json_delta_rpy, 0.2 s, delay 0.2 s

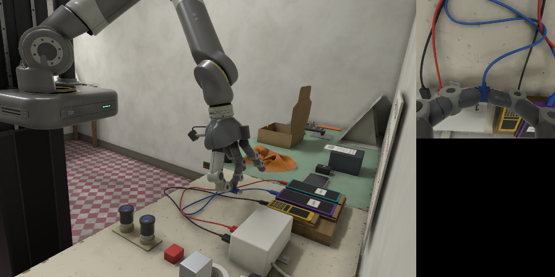R 579 70 845, 25 -4 -97, 17 99 1, 9, tips 0 -19 159, 30 126 156, 0 13 161, -30 126 156. Camera 751 -535 1146, -36 89 -28, 92 39 7

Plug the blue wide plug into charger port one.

{"arm": {"position": {"x": 9.3, "y": -2.3, "z": -15.0}, "grip": 0.00}}
